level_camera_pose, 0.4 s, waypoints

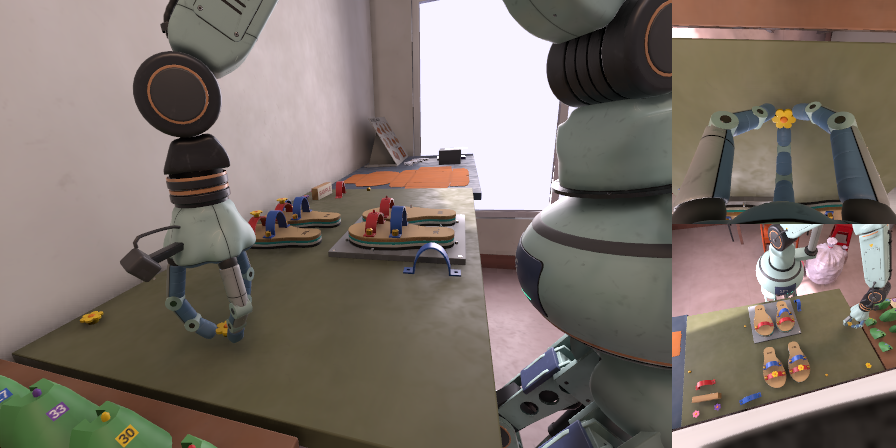R -148 219 352, 0 100 0, -66 0 75, 24, tips 0 -20 147, 17 10 146, -17 10 147. Base. Camera 254, -2 29 96, 100 8 0
R463555338500600500434500575024t500500500i500500500m500500500 B500500500

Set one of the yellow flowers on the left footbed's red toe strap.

R483547368500600500451500587009t500503499i497498498m504497498
